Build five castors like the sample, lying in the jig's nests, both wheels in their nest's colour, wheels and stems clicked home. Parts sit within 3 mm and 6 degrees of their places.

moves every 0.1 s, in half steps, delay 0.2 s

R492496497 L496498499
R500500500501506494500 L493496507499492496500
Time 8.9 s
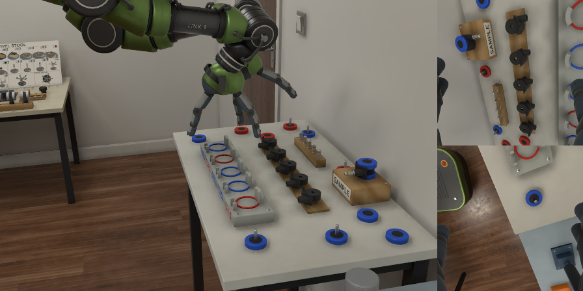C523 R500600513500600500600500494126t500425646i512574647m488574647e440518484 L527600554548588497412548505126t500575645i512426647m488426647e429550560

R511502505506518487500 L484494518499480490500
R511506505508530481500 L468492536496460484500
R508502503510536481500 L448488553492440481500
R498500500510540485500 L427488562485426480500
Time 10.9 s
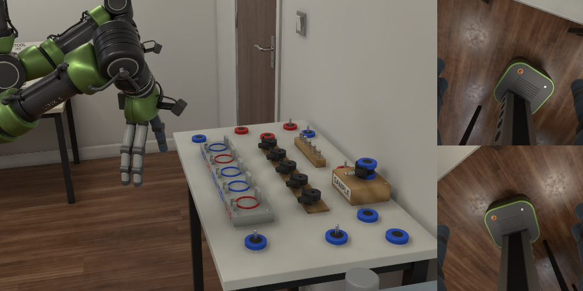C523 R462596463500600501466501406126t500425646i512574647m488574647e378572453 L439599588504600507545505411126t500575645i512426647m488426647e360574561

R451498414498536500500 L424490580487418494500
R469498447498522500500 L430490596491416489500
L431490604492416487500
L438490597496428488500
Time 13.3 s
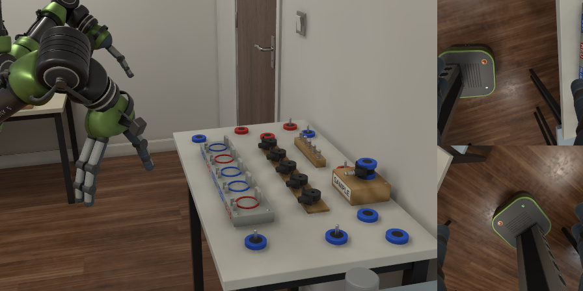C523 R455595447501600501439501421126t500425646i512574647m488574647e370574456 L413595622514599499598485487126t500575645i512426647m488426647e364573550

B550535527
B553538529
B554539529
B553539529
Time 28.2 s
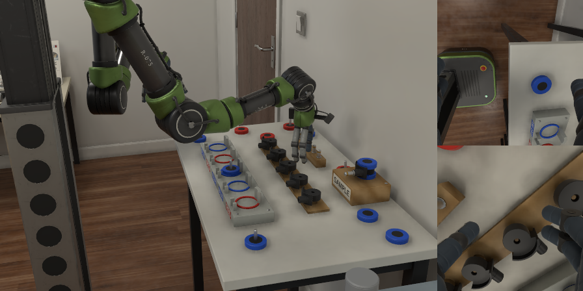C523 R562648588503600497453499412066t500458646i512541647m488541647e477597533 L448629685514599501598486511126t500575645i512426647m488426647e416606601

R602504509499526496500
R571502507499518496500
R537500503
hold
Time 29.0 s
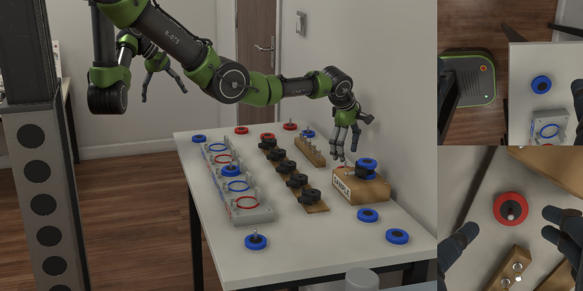C523 R591649591504600496431499428066t500458646i512541647m488541647e500579542 L448629685514599501598486511126t500575645i512426647m488426647e416606601

R500534500502500498500
R500550500
R498558500
R498552498
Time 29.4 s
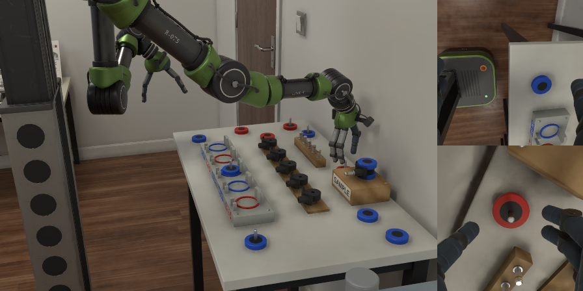C523 R591652591504600496431500428066t500458646i512541647m488541647e500578543 L448629685514599501598486511126t500575645i512426647m488426647e416606601

R498540498
R498522496
hold
hold
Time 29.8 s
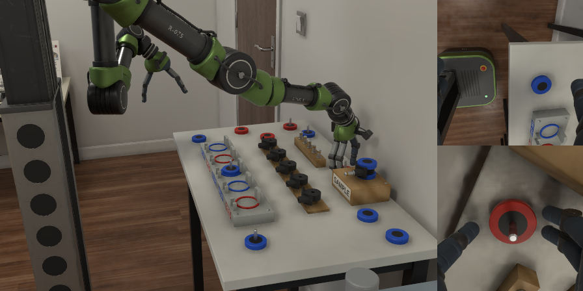C523 R591662591505600496431501428066t500458646i512541647m488541647e505573545 L448629685514599501598486511126t500575645i512426647m488426647e416606601

hold
hold
Rt500508499i500492499m500495500
Rt500510499i500490499
Rt500505500i500495500
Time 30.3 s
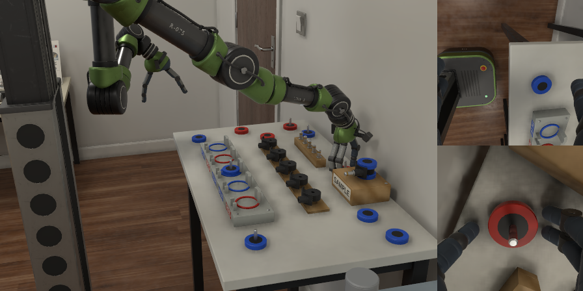C523 R591663591505600496431501428066t500458646i512541647m488541646e506571545 L448629685514599501598486511126t500575645i512426647m488426647e416606601

Rt500504500i500496500m500495500
Rm500495500
hold
Rm500495500
hold
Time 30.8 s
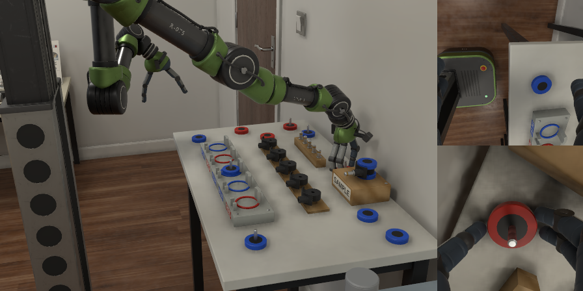C523 R591663591505600496431500428052t500467645i512533647m488538646e506571545 L448629685514599501598486511126t500575645i512426647m488426647e416606601

Rm500495500
hold
Rt500503500i500498500m500499501
Rt500507499i500494499m500496500
Rt500511497i500491498m500493499
Ri500491498m500492499
R498490498500498500500t500508498
R496472499t500506499i500492499m500495500
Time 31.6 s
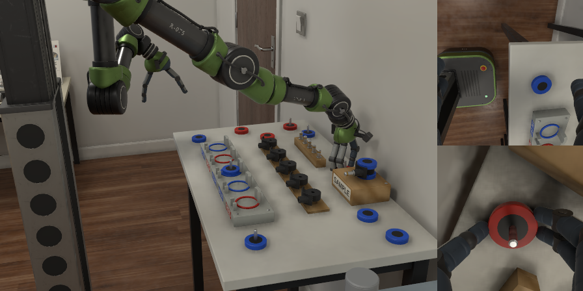C523 R591663591505600496431500428046t500470645i512532647m488534646e506571545 L448629685514599501598486511126t500575645i512426647m488426647e416606601

R491446495500494500500t500505500i500493499
R478422485500490500500t500504500i500494499m500496500
R460412469500484500500t500504500m500498500
R435414450500480500500t500503500i500496500m500499500
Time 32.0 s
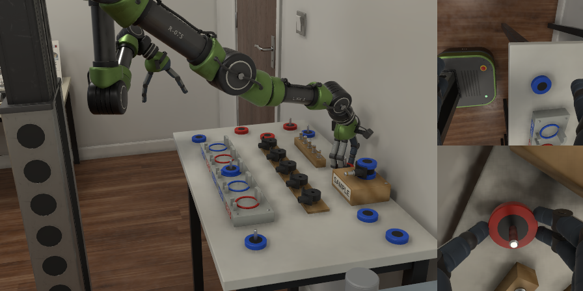C523 R591659591504600496432500427045t500470645i512532647m488533646e503576544 L448629685514599501598486511126t500575645i512426647m488426647e416606601

R413430434500476500500t500502500i500497500
R395448423500470500500m500500499
R386466416500466502500
R382480412500462502500t500502499i500498499m500501500
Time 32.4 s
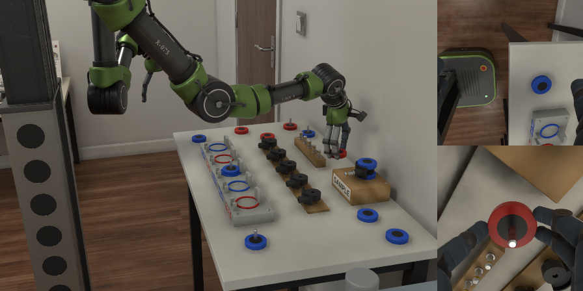C523 R581644584506600497441501419046t500469646i512532647m488533647e489590535 L448629685514599501598486511126t500575645i512426647m488426647e416606601

R382490412498458502500t500501500
R380496413498456502500
R382500412498456502500t500503499i500496499m500498500
R380502411500458502500t500506499i500494500m500496500
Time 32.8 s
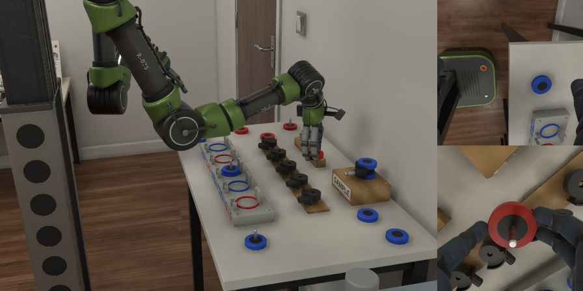C523 R561639569507600498460501408047t500469645i512532647m488534646e471601524 L448629685514599501598486511126t500575645i512426647m488426647e416606601

R380502413500460502500
R380502413500464502500t500505499i500494499
R384504414498470502500t500503499i500496499m500498499
R386508416498474502500t500502499
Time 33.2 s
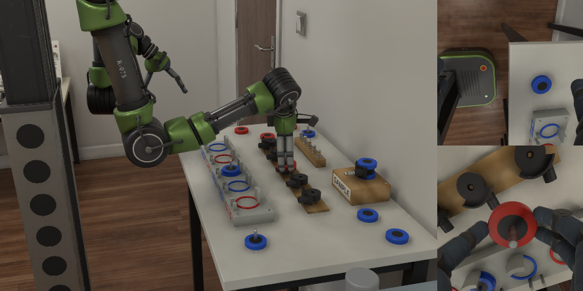C523 R539639553507600500485501401046t500470645i512532647m488533647e452607515 L448629685514599501598486511126t500575645i512426647m488426647e416606601

R404514428498480500500t500502500i500497500m500499500
R429520449500484502500t500502500m500500501
R458520469t500504499i500496499m500499500
R480514486t500504499
